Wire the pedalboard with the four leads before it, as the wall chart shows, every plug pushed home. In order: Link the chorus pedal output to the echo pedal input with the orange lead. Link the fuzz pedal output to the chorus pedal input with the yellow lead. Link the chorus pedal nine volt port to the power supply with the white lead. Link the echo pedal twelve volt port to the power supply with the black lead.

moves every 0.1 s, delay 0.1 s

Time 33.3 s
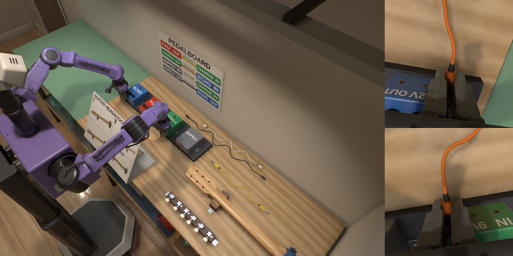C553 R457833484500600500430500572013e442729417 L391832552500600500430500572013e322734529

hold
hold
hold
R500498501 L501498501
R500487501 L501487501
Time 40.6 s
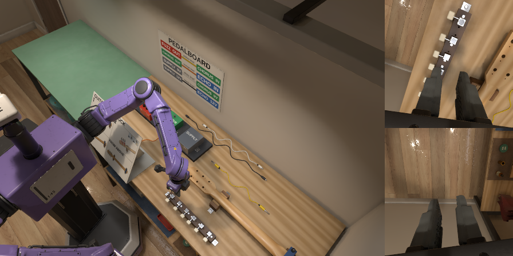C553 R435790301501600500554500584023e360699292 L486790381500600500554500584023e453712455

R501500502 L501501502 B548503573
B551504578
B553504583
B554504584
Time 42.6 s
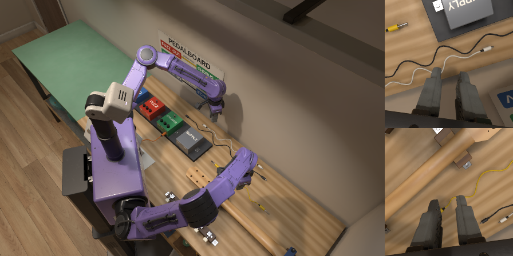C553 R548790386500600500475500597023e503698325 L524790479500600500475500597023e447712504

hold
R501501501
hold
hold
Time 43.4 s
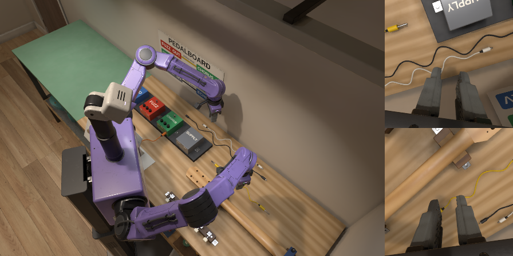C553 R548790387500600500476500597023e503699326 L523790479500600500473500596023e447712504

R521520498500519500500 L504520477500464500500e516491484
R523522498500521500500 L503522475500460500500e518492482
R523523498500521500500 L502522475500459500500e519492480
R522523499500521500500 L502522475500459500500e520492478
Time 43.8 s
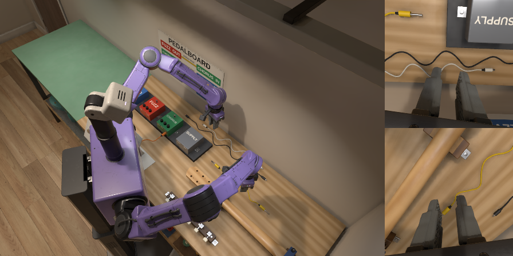C553 R555797387500600500498500600023e506702331 L525797471500600500436500577023e453708499

R522523499500521499500 L503522475500459500500
R523522499500521499500 L503523474500459499500
R523522499500521499500 L503523474500459499500
R523522499500521500500 L503522474500459499500e520496471
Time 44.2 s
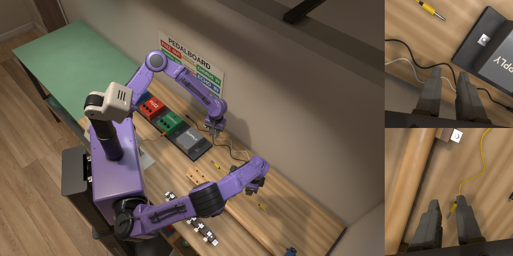C553 R563806386500600500524500597023e510709336 L526806462500600500407499536023e461705489

R523522499501521500503 L503522475499459500500
R523523499501521500500 L503522476499459500500
R523522499500521499500 L503523475500460500500
R522522499500521499500 L502522474500460500500e520498455
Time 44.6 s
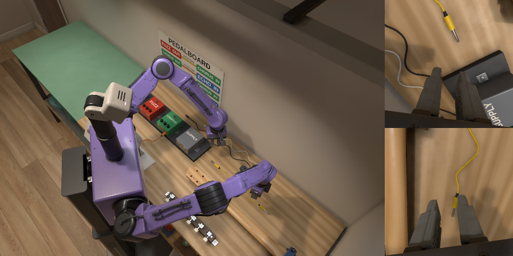C553 R571814386499600500549500587026e514717341 L527814453500600500401500485023e468704478

R521521499500520499500 L502521475500462500500e518497448
R518518499500517500500 L503517480500468499500e513498452
R513514499500513500500 L502513485500476499500e509500461
R508507500 L501507492500486499500
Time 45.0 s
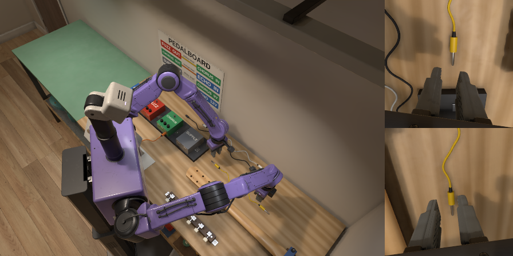C553 R579821386499600500569500573026e516727346 L528822445499600500419499442023e475704461

R503503501500503499500
R500500501
hold
hold
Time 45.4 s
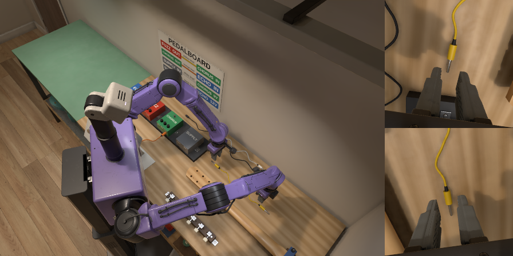C553 R580823386500600500573500568026e517730347 L528823443500600500427500432023e476704455

hold
hold
R501500499 L500500500
R501500499 L500500500
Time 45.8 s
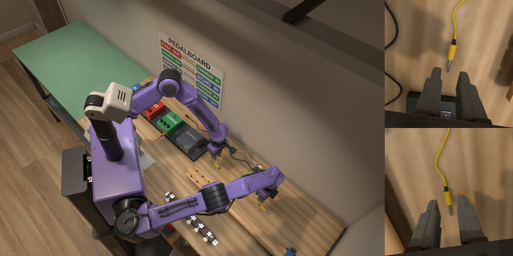C553 R581823386500600500573500568026e517730347 L528823443500600500427500432023e476704456

hold
hold
R501511497 L502511496e506507492
R503521494 L504522494e511515486
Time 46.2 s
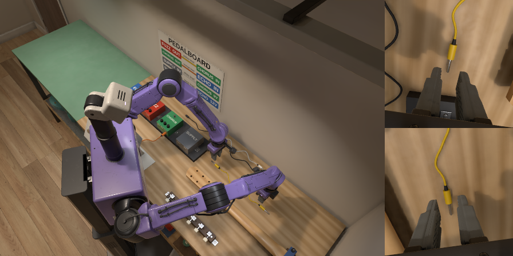C553 R581823385500600500573500568026e517730347 L528823443500600500426500432023e476704456

R504531492500501500500 L506531492
R505534491 L507533491500501500500
R503533492 L506532492
R502529494 L503529494
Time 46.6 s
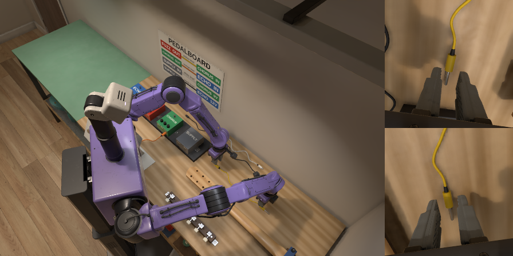C553 R582832383500600500574500567026e518737347 L530833440500600500426500432023e481711451

R500523497 L501524497
R500518499 L500518498
R500511500 L500511499
hold
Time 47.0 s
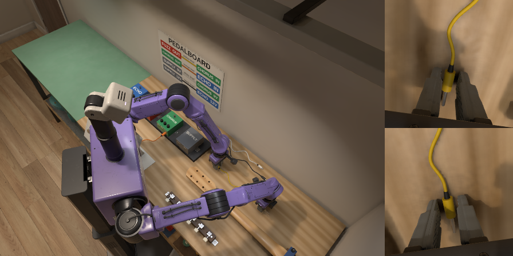C553 R582842381500600500574500567026e518745348 L531842438500600500426500433023e484718449

hold
R500500500500500500474 L500501500500500500477
hold
hold
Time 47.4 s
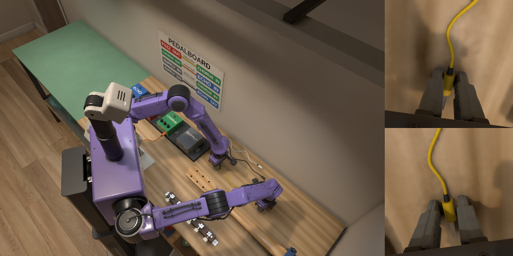C553 R582843381500600500574500567018e518746348 L531843438500600500426500433013e485719449

hold
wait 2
R500482500 L501482501
R500463500e500469490 L501463501
R500444500 L501445501
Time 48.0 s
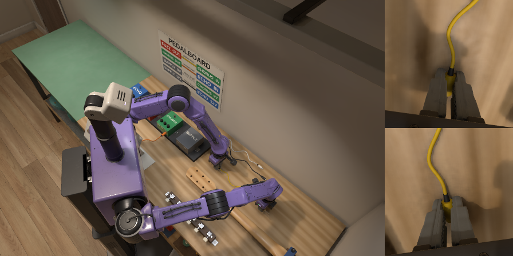C553 R582842381500600500574500567013e518745348 L531842438500600500426500433013e484718449

R498438500 L498439499e477460507
R499435500 L498436499
R499436500 L499436500e473463500
R500436500 L500437501
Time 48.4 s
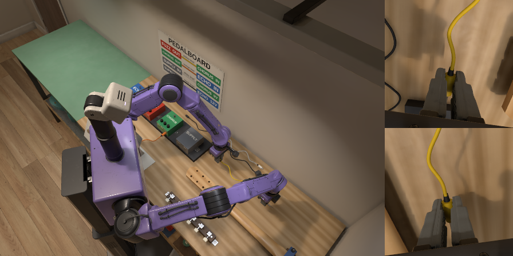C553 R582821381501600500574499567013e517729344 L531821438501600500426501433013e476704451

R500437500 L501438500
R500441500 L500441499
R499449500 L499449499
R500466500 L499467500
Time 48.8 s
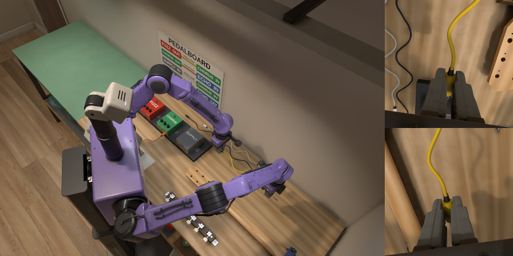C553 R582799382500600500574500567013e514717342 L531799438501600500426500433013e466692450

R500484500 L500485500
hold
hold
hold
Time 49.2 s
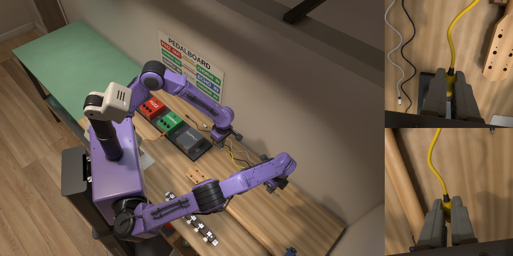C553 R582790381500600500574500567013e512714341 L531791438500600500426500433013e462689450

hold
hold
R499499501 L499499500
R499499501
